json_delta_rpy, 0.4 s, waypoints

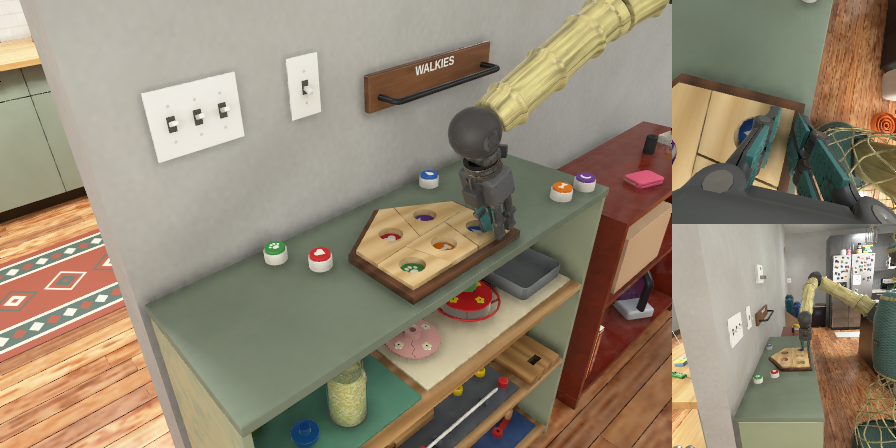R 574 -199 47, -7 -40 -92, -98 18 0, 21. Base. Camera 199 622 582, 60 -60 -52, -73 -68 -5

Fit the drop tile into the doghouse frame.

{"arm": {"position": {"x": 0.1, "y": -0.3, "z": -1.3}, "rotation": {"roll": 0.0, "pitch": -0.1, "yaw": 0.0}, "grip": 0.31}, "base": {"forward": 0.1, "left": 0.0, "turn_left": 0.0}}
